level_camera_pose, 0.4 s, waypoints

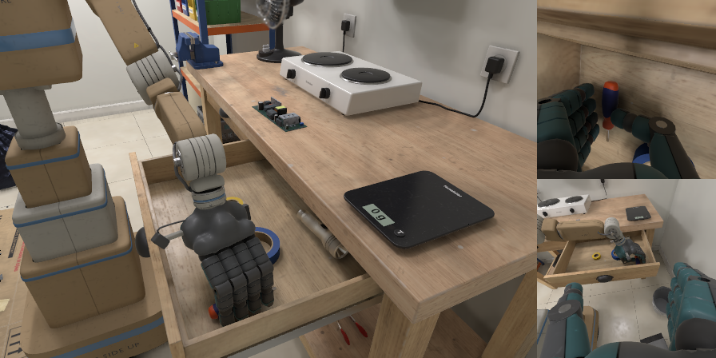R -420 231 369, 77 57 30, 31 9 -95, 156, tips 0 -96 181, 43 93 184, 14 93 184, -14 93 184, -43 93 184. L -83 548 465, 15 94 -30, -57 33 76, 29, tips 0 -13 164, 43 -67 184, 14 -67 184, -14 -67 184, -43 -67 184. Camera 564, -1 54 84, 100 1 0
R395558342577557530531509405156t500500500i500500500m500500500r500500500l500500500 L479637366515594470443533576029t500500500i500500500m500500500r500500500l500500500

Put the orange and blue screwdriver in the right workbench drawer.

L478628367514594470443533575081t500569517i500510500m500510500r500510500l500510500
